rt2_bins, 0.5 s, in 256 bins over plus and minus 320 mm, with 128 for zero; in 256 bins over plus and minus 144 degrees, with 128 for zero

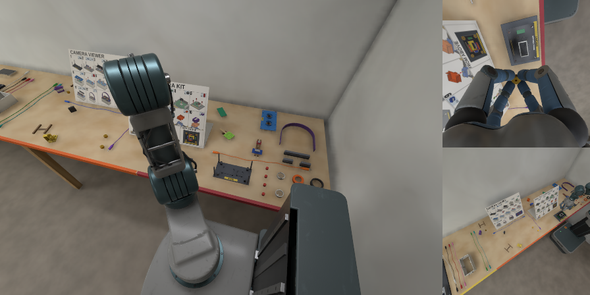R 358 -372 177, 0 0 -100, 83 55 0, 14, tips 0 -17 157, 17 0 157, 0 17 157, -17 0 157. Base. Head -74 50. Camera -40 89 751, 17 -62 -77, -96 -27 0

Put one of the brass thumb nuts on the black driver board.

0 128 128 98 128 128 128 255 128 128 128 128 128 128 128 128 128 128 128 128 128 128 128 128 128
